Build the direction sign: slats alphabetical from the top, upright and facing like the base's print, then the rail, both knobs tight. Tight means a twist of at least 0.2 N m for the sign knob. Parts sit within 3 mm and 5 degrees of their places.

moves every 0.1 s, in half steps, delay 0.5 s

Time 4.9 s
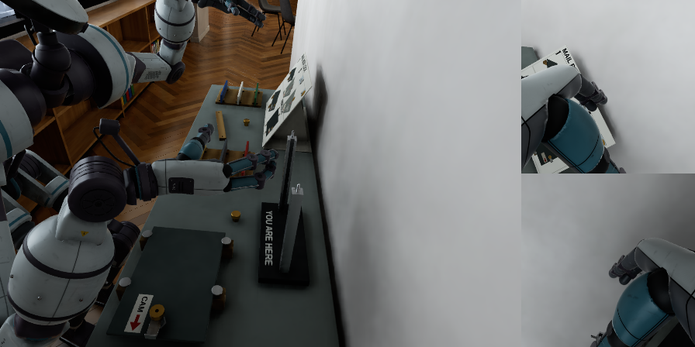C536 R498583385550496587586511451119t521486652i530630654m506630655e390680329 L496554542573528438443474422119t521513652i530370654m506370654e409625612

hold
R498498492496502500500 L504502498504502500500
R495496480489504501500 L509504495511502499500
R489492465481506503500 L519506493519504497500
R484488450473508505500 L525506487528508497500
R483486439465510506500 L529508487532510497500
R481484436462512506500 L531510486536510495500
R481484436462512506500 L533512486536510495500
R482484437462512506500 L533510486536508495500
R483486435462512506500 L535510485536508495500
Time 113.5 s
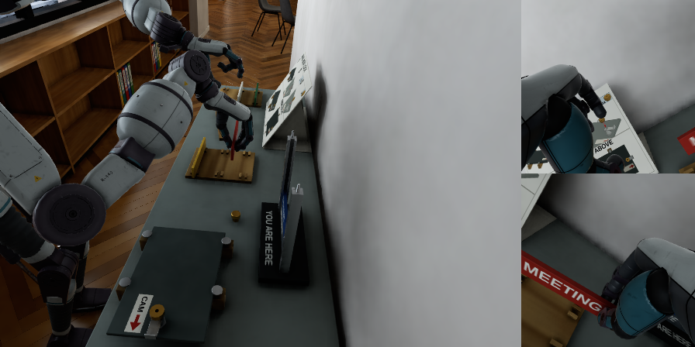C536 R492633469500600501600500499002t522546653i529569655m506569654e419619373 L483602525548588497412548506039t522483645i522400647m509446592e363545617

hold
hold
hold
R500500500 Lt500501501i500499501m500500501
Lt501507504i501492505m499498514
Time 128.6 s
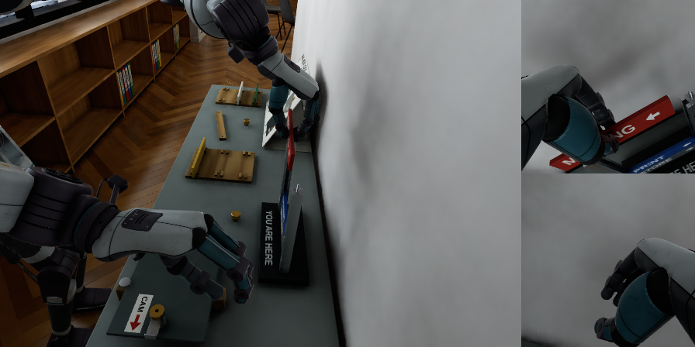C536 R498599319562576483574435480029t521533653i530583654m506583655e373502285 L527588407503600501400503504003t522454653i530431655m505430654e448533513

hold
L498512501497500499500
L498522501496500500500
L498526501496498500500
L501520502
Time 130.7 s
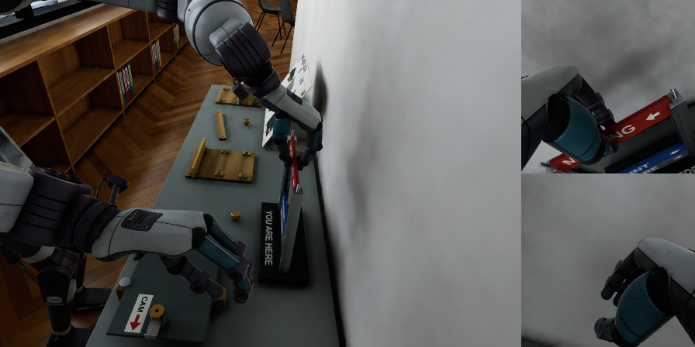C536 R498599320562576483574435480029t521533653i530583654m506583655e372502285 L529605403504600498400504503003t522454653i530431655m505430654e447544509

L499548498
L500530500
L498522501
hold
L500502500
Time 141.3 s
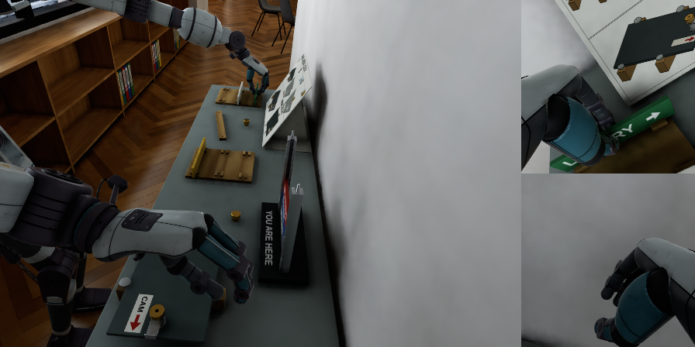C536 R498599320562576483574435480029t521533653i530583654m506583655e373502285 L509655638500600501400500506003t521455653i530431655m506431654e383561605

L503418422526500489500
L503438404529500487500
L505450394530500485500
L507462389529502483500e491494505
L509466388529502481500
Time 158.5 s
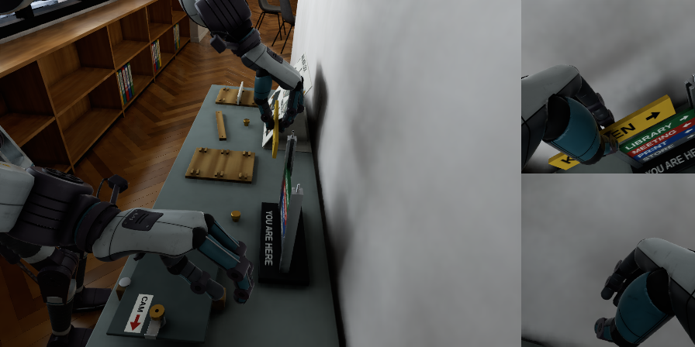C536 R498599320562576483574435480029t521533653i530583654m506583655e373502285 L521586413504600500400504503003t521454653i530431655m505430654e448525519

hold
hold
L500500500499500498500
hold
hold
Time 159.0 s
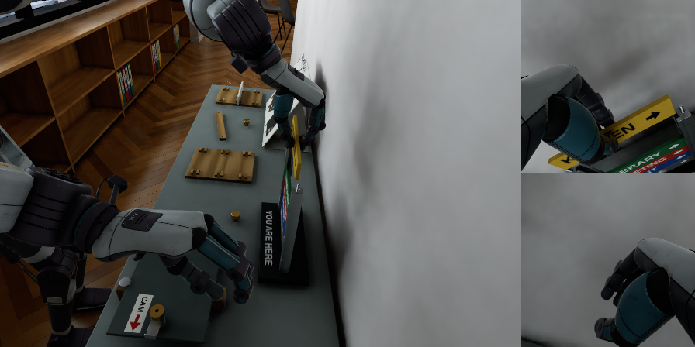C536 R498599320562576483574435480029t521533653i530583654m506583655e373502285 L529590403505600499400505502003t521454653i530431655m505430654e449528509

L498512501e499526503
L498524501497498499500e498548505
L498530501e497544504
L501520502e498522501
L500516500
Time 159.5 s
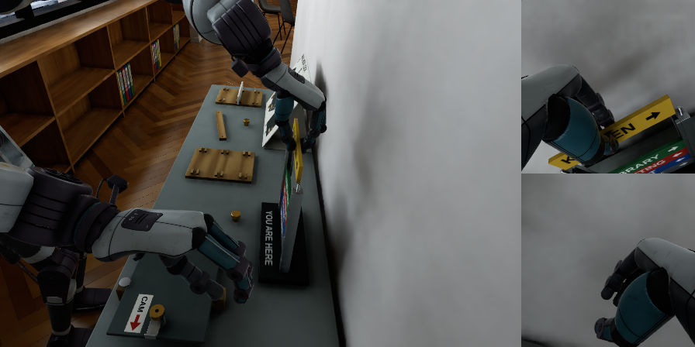C536 R498599320562576483574435480029t521533653i530583654m506583655e373502285 L529590403506600499400506502003t521454653i530431655m505430654e449528509

L497518499
hold
L500502500
hold
hold
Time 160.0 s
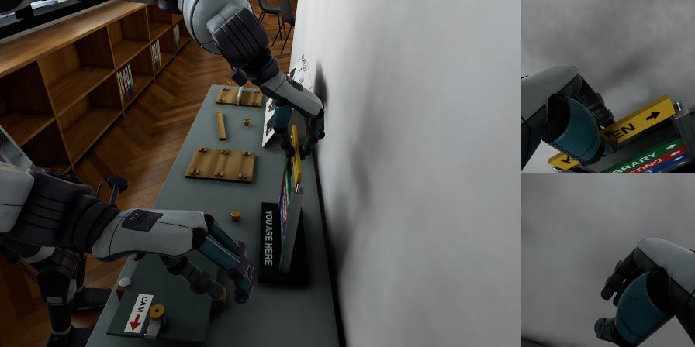C536 R498599320563576483574435480029t521533653i530583654m506583655e372502285 L529595403507600498400507501003t521454653i530431655m505430654e448536510

L500516500
L500536500
L500560500
L500568500
L500560500
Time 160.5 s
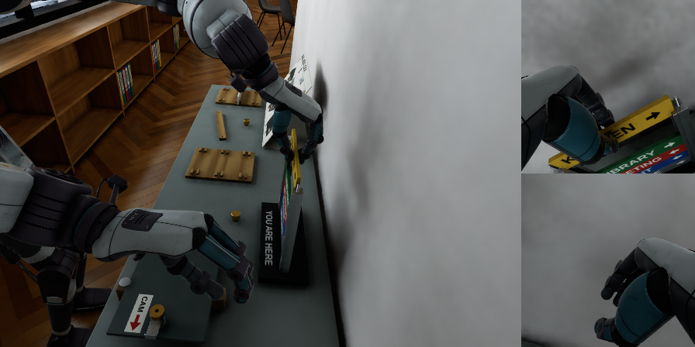C536 R498599320562576483574435480029t521533653i530583654m506583655e372502285 L529597403507600498400507501003t521454653i530431655m505430654e448537510

L500544500e492548497
L500528500e492540497
L498522501e495526498
L500508500e500506500
hold
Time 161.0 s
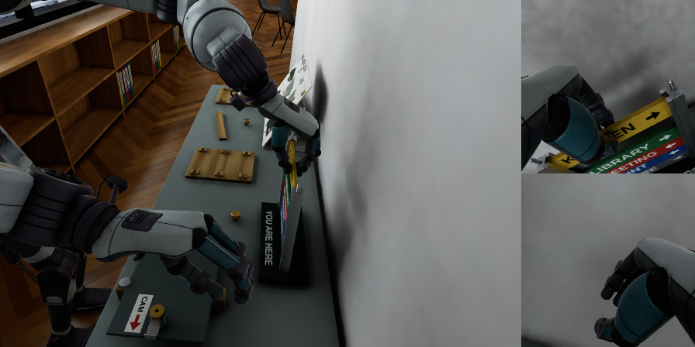C536 R498599320562576483574435480029t521533653i530583654m506583655e372502285 L529607403507600498400507501003t521454653i530431655m505430654e447544509

hold
hold
Lt502490497i500508497m501503499
Lt501497499i500503499m500501500
Lt500501500i500499500m500499500
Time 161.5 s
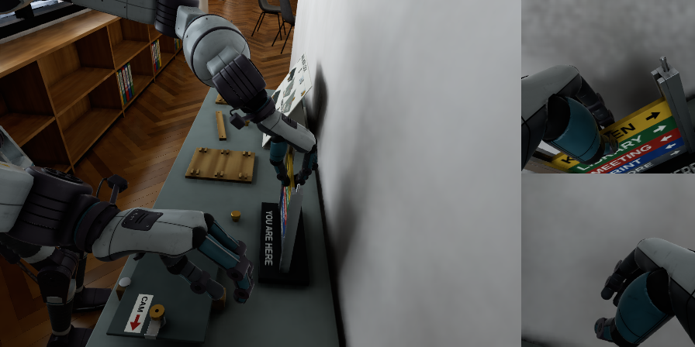C536 R498599320562576483574435480029t521533653i530583654m506583655e373502285 L529615403507600498400507501003t521454653i530431655m505430654e446551509

hold
Lt500501500i500499500m500499500
Li500499500m500499500
Lt500503500i500497500m500497500
L500500500t500507500i500492500m500493500
Lt500508500i500491500m500492500
hold
Li500498499m500498500
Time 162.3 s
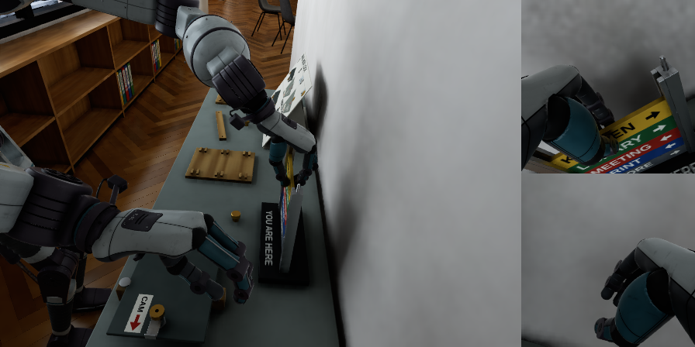C536 R498599320562576483574435480029t521533653i530583654m506583655e373502285 L529615403507600498400507501007t521456653i530429655m505428654e446551509

hold
hold
hold
L500496500
L500478500
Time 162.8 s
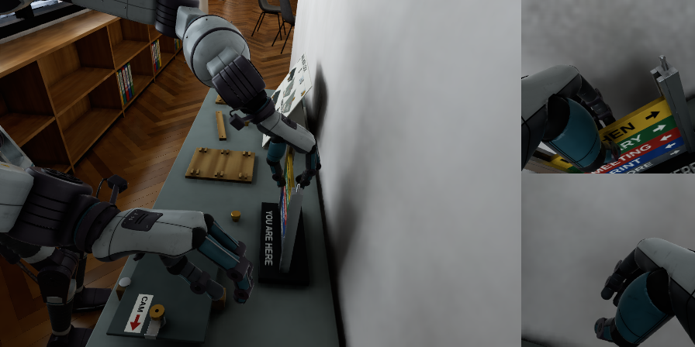C536 R498599320562576483574435480029t521533653i530583654m506583655e373502285 L529615403507600498400507501024t521464653i530420655m505420654e446551509

L496460500
L474448502
L445452503
L415472505e499486538
L398498511e495498543
L395516533e491510558
L408522558e486514574
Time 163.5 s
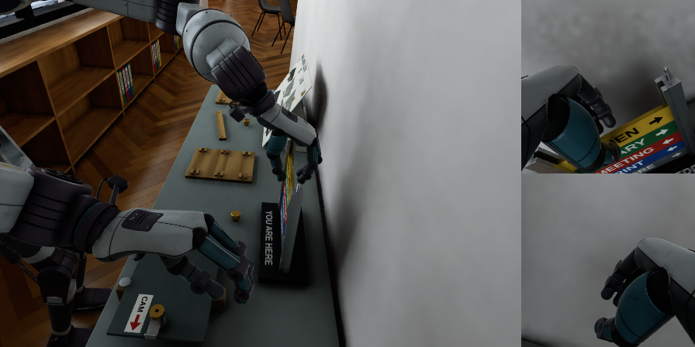C536 R498599319562576483574435480029t521533653i530583654m506583655e373502285 L527608403507600498400507501024t521464653i530420654m505420654e447548511

L439524587502502504500e482512592
L466520607e475506602
L485520617e469504607
L491518616502500504500e464502606
L494518617e458500604
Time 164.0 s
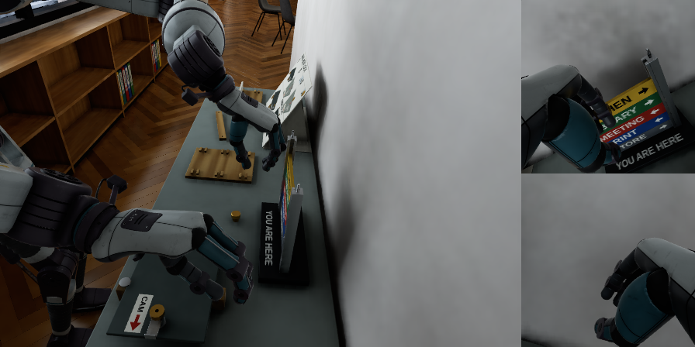C536 R498600319562576483574435480029t521533653i530583654m506583655e373502285 L504607409508600497400508501024t521464653i530420654m505420654e445549525

L493520615502500504500e453500602
L494518617e449496599
L494518617500500504500e446496597
L494518617e440496595
L496516616e438494590
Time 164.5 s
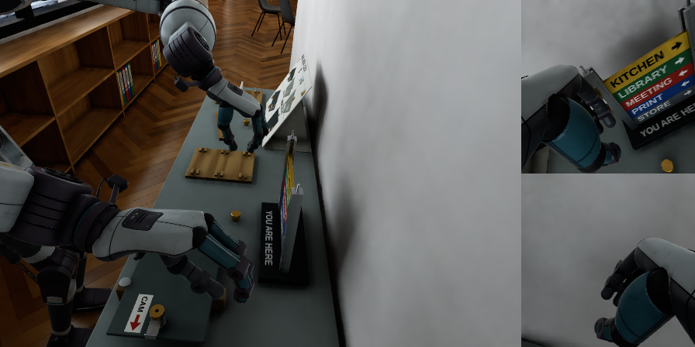C536 R498599320563576483574435480029t521533653i530583654m506583655e373502285 L499611438507600498400507502024t521464653i530420654m505420654e436550552

L495516615501502502500e433492585
L493516615e431492582
L493516615e431490575
L494518617504500498500e430490569
L495516615509500495500e434490560
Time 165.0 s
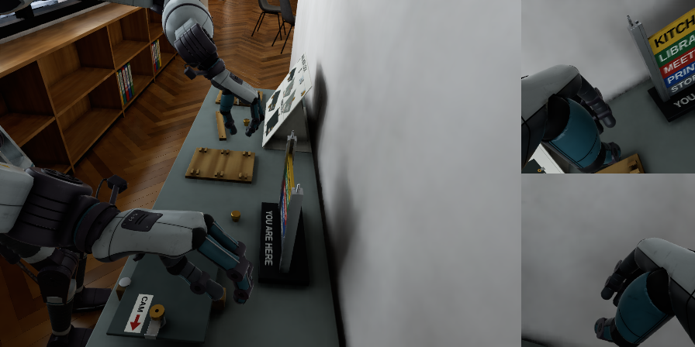C536 R498599320563576483574435480029t521533653i530583654m506583655e373502285 L497616468505600498400505503024t521464653i530420654m505420654e422549576

L494516613514500493500e438490551
L491518610522500491500e446492543
L492516609528500488500e450492539
L492520609531500491500e455494531
L493520611534500492500e460494527
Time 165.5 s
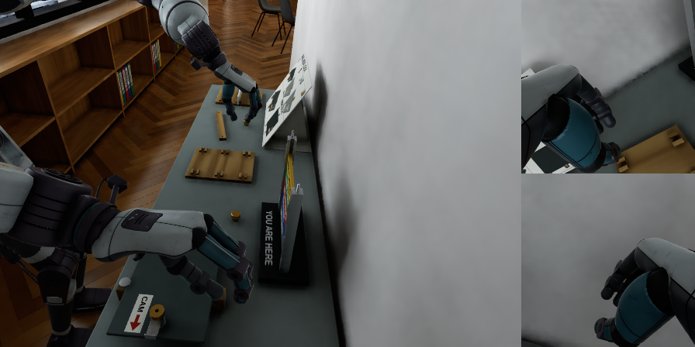C536 R498599320563576483574435480029t521533653i530583654m506583655e373502285 L496619495506600501400506504024t521464653i530420654m505420654e407547592

L495516610537500493500e464492522
L492522609536500495500e468496521
L494520608537498497500e472496516
L494520608537498497500e476496514
L495518610536496500500e478492513
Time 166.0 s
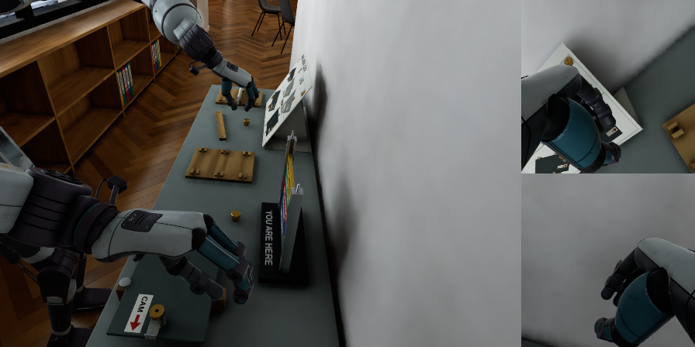C536 R498599320563576483574435480029t521533653i530583654m506583655e372502285 L494624528515596525401514507024t521464653i530420654m505420654e391544605

L495522610530496505500e478496513
L498516611520496508500e470490515
L495518615508496512500e459486521
L497514618493496513500e448480526
L495516619480496514500e440480528
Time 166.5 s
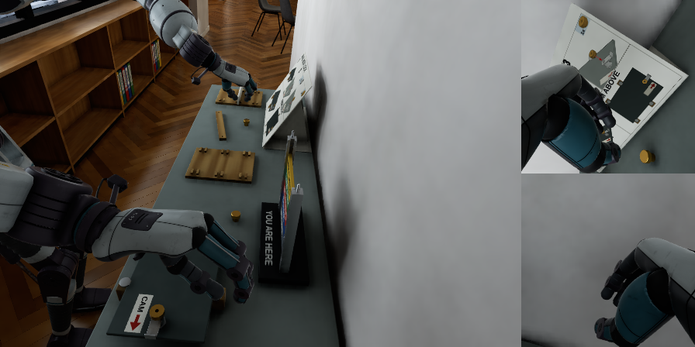C536 R498599320562576483574435480029t521533653i530583654m506583655e373502285 L492629557517583554401514510024t521464653i530420654m505420654e383543609

L496512621471498513500e437478527
L498510620465498511500e442476523
L494516622464498509500e453482517
L498512620465498506500e462484513
L497512614466500504500e475488508
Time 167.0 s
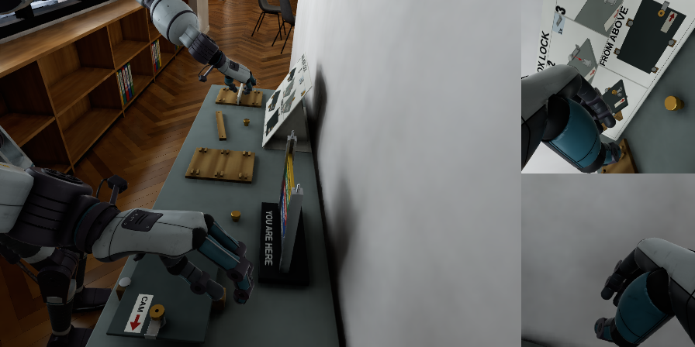C536 R498600319562576483574435480029t521533653i530583654m506583655e373502285 L491634587506582557400503507024t521464653i530420654m505420654e372540615

L498512606467500501500e480504505
L498514602469500500500e486526503
L497528596470500499500e492550497
L497532582471500497500e501556493
L498532562473500496500e508548489
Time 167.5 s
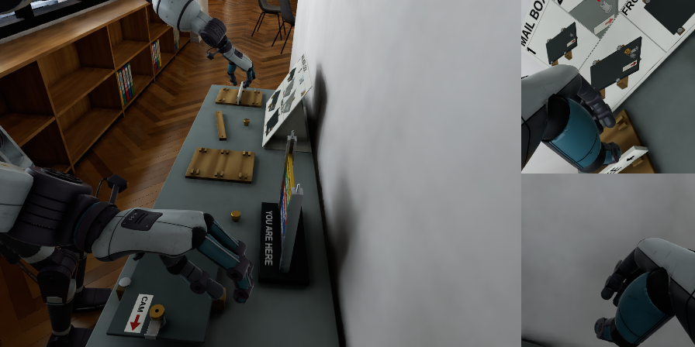C536 R498599320562576483574435480029t521533653i530583654m506583655e372502285 L489638616498595530400496506024t521464653i530420654m505420654e362535618

L498524537480500496500e512534492
L498514514490500498500
L501502502
hold
hold
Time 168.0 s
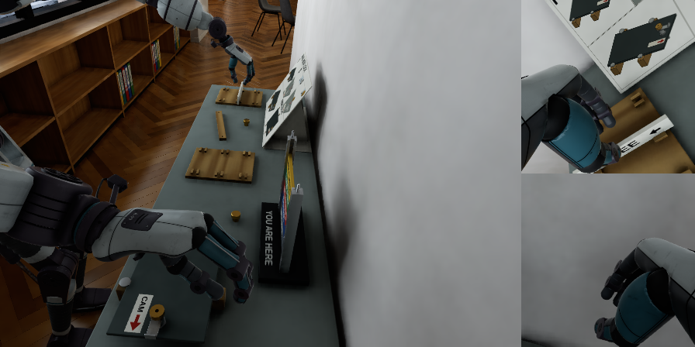C536 R498599320563576483574435480029t521533653i530583654m506583655e372502285 L489644638499600505400499507024t521464653i530420654m505420654e361545617

hold
L502512499t500498500m500501500
L504526498i500499500m501500500
L503540496t501495499i500502500m500501500
L502544499t500499500i500500501
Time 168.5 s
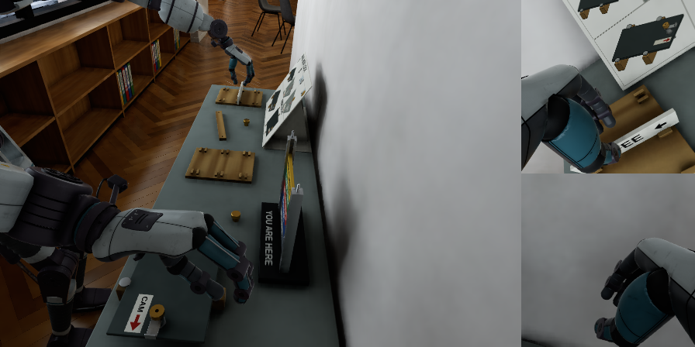C536 R498599319562576483574435480029t521533653i530583654m506583655e373502285 L488646640500600500400500507024t521464653i530420654m505420654e362548617

L500540500i500499500m499500500
L500530500t500495499i500502499m500502499
L500516500t500501500i500502500m500501500
Lt500498500i500501500
Lt501495499i500503499m500501500
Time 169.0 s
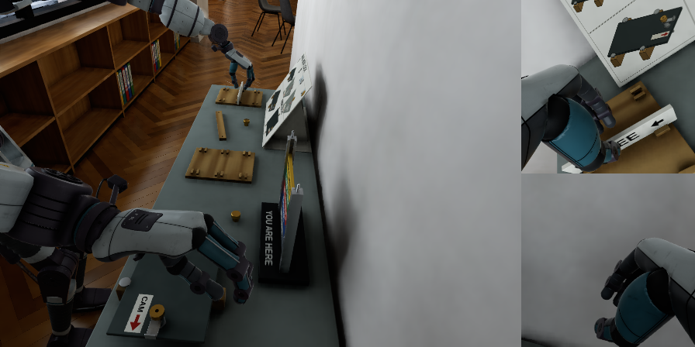C536 R498599319562576483574435480029t521533653i530583654m506583655e373502285 L489652639500600500400500507020t521461653i530420654m506420654e364550616

Lt500501500i500501500m500501500
Lt500499501i500503501m500504501
Lt500499501i500502501
Lt500497500i500505500m500505500
Lt500495500i500506500m500506500
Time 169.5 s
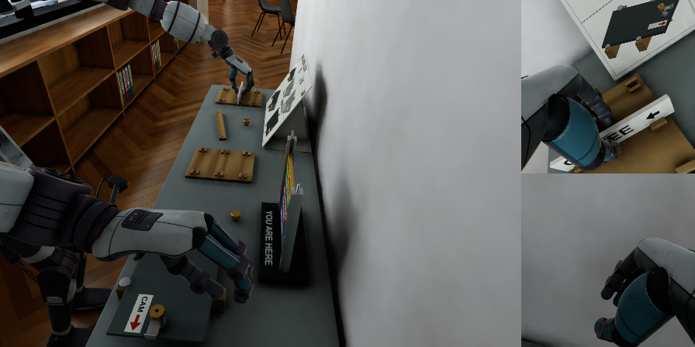C536 R498599320562576483574435480029t521533653i530583654m506583655e373502285 L489657640500600500400500507016t521459653i530422654m505422654e365554615

Lt500495500i500505500m500506500
Li500506500m500506500
Lt500497499i500502499m500502499
Lt501492497i500505498m501503498
Lt501486495i500507497m501504497
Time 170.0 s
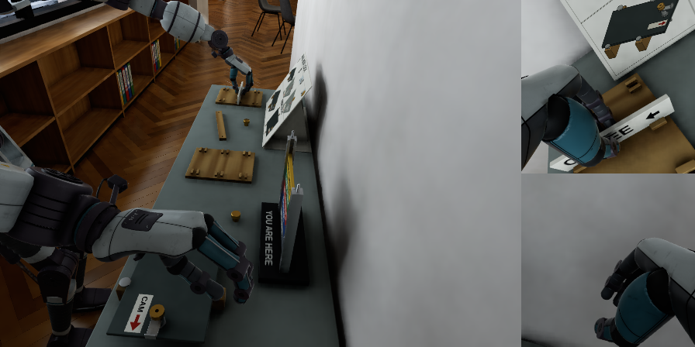C536 R498599320562576483574435480029t521533653i530583654m506583655e373502285 L489657640500600500400500507010t522457653i530427655m505427655e365554615

Lt501485495i500509497
Lm500505497
hold
Li499509497
hold
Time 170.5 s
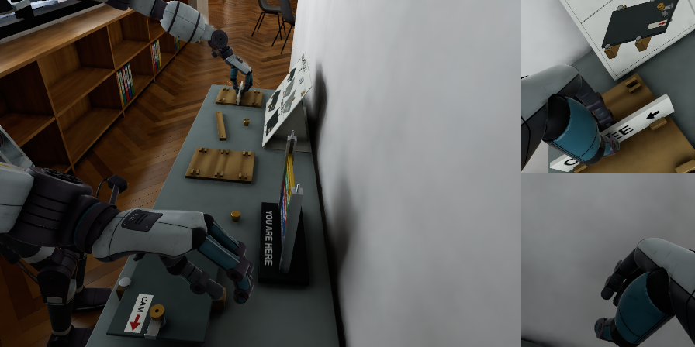C536 R498599320562576483574435480029t521533653i530583654m506583655e373502285 L489657640500600500400500507004t522454653i530430655m506430655e365554615

L500496500
L500480500
L500458500
L499426498e480458514
L499404494504500498500e474446520
L502390486510500497500
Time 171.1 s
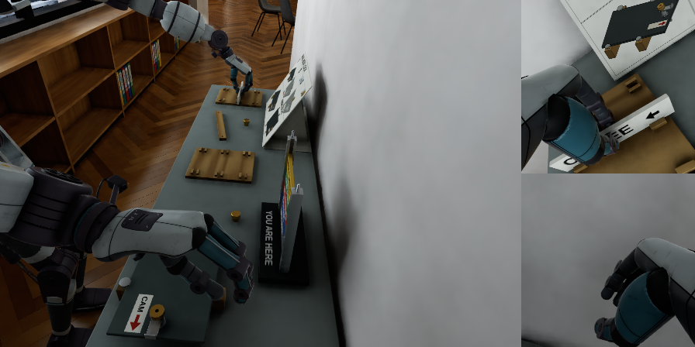C536 R498599320562576483574435480029t521533653i530583654m506583655e373502285 L489657640500600500400500507003t522454653i530431655m506430654e365554615

L501392475516500496500
L505392462521500494500
L504398451527500491500
L507408434531500491500
L510414423532500488500
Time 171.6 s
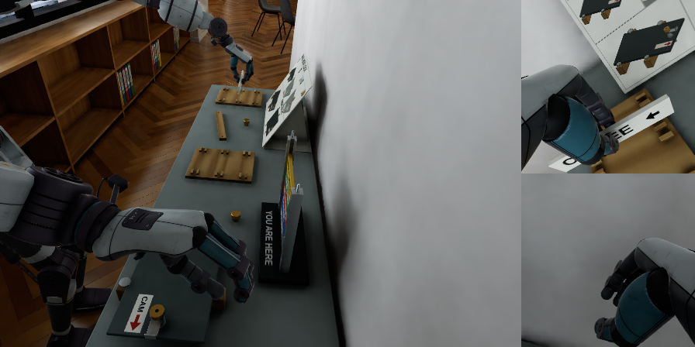C536 R498599320562576483574435480029t521533653i530583654m506583655e373502285 L489638639501600504400501507003t522454653i530431655m506430654e359543618

L513426411531500486500
L512438404530500485500e500492500
L513452397531502482500e513496498
L516460394530502480500
L516472389528502479500
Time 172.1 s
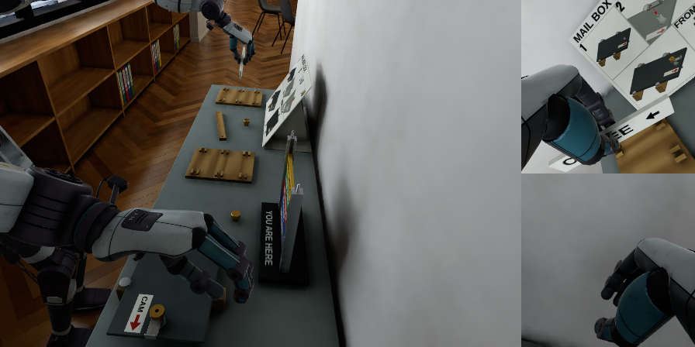C536 R498599320563576483574435480029t521533653i530583654m506583655e373502285 L491614628508596525400507507003t522454653i530431655m506430654e350535621

L517474388522504478500
L515482387517504480500
L516482389510504484500e553516485
L517480388504504487500e556512483
L518480390498504487500e557512480
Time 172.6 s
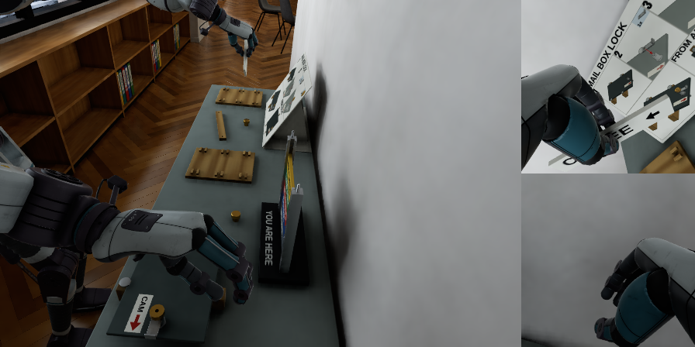C536 R498599320562576483574435480029t521533653i530583654m506583655e373502285 L495599600525582551403522512003t522454653i530431655m506430654e353535621

L517482391495504489500e559514479
L517480393494506492500e560514477
L517480391492506493500e563514473
L517476391491504491500e563514470
L517482391493504490500e568518466
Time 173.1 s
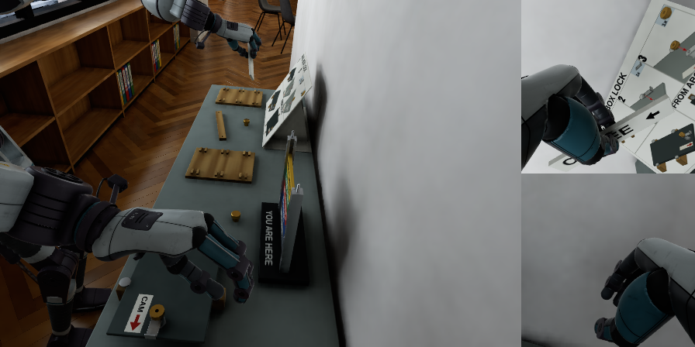C536 R498599320562576483574435480029t521533653i530583654m506583655e372502285 L500593571538574555408535517003t522454653i530431655m506430654e365539617

L518484390493506490500e569520463
L518486390491506491500e569518459
L518486390490504494500e570518453
L518488390487504497500e571518451
L518492390484504499500e570518447
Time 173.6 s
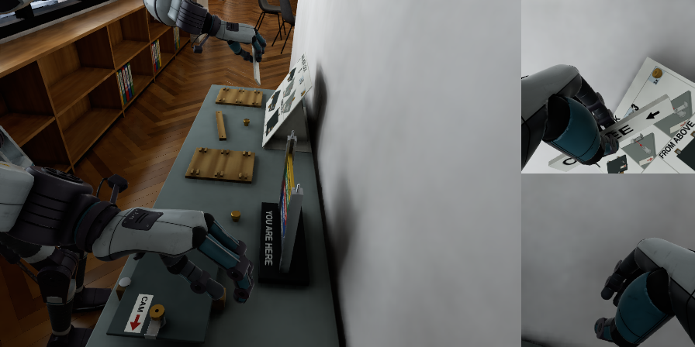C536 R498599320562576483574435480029t521533653i530583654m506583655e373502285 L505588543547574548412544518003t522454653i530431655m506430654e382543610

L519494392480504505500t502486495i500510496m500504499e567512446
L522492393478504513500e567506442
L521496391474504520500e568504439
L521496391473502522500e568502434
L522496393477502525500e565500429
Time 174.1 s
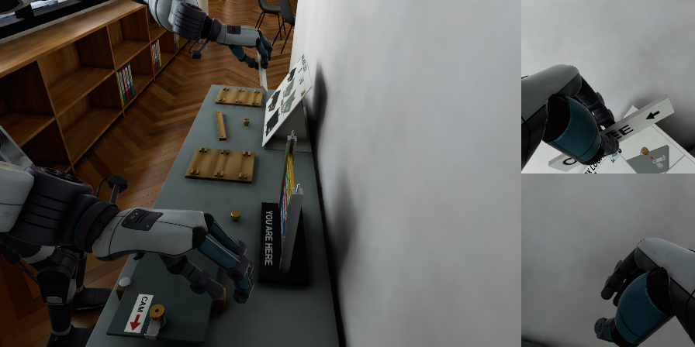C536 R498599320562576483574435480029t521533653i530583654m506583655e373502285 L509585517551576540414549517003t522454653i530431655m506430654e396547601

L524496392478502527500e564500423
L523498390479502529500e562500419
L523500390480500528500e562500415
L526496391482500527500e560498409
L526500391485500528500e555498405
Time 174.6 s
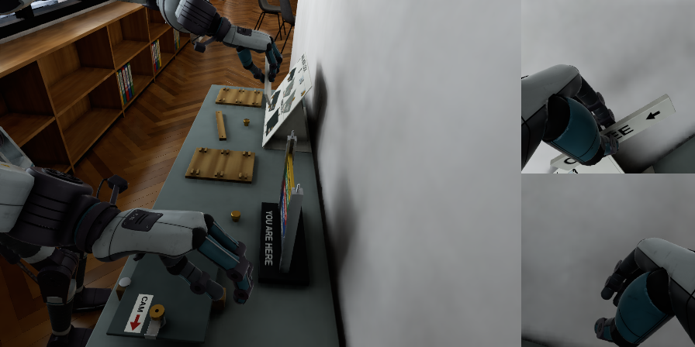C536 R498599320562576483574435480029t521533653i530583654m506583655e373502285 L514585488540589521408539509003t522454653i531431654m505430655e414549585

L523498390488500524500e552496400
L522498388490500521500e546496396
L520500389495500512500e542496396
L520498389e535494397
L517502388e529496398
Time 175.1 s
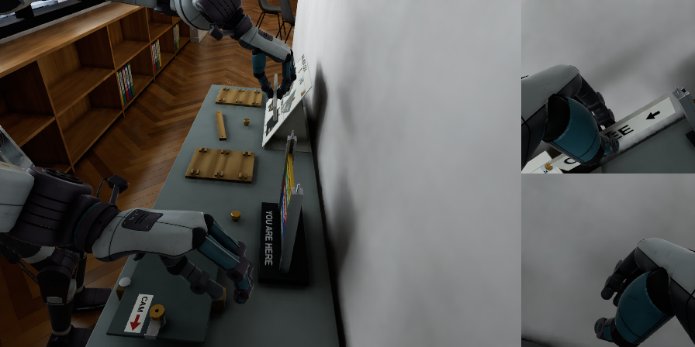C536 R498599320562576483574435480029t521533653i530583654m506583655e373502285 L520585459516599505401515505003t522454653i531431654m505430655e430549564

L518502390e524496396
L517504395e519494401
L516506407e513496411
L512512431i499509497m501505498e507498434
L509514455e504488460
